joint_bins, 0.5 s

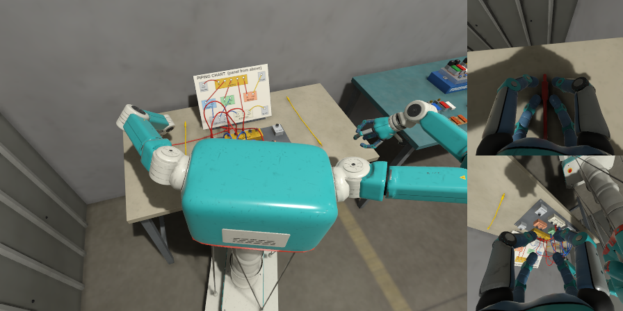R joints 82 126 -81 128 135 -63 -99, 298 -397 339, 23 48 -85, -39 84 38, 40, tips 0 -26 123, 27 0 123, 0 27 123, -27 0 123. L joints 68 56 -113 68 70 -74 -80, 431 584 19, -18 68 -71, 56 67 50, 29, tips 0 23 123, 23 0 123, 0 -19 121, -19 0 121. Torso joints 553. Base. Camera -406 43 1075, 61 4 -79, 8 -100 1

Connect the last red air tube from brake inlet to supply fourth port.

128 128 128 128 128 128 128 81 128 128 128 128 128 128 128 128 128 128 128 128 128 128 128 128 128 128 128 38 128 121 128 121 128 128 128 131 128 132 128 127 128 128 128 128
